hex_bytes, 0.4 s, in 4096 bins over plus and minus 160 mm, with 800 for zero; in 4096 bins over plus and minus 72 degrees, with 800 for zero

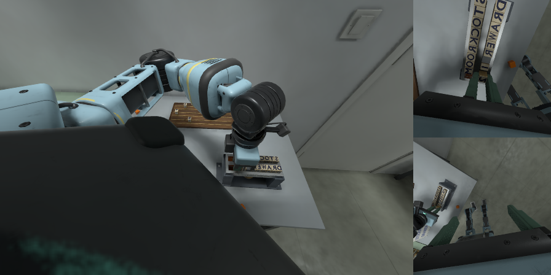R 315 86 -15, 0 100 0, 65 0 -76, 110. L 89 365 196, 0 100 0, -7 0 -100, 17. Base. Head 50 51. Camera 480, 0 78 63, 100 0 0

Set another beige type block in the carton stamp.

800800800800800800000801800852800800800FFF800800800800800
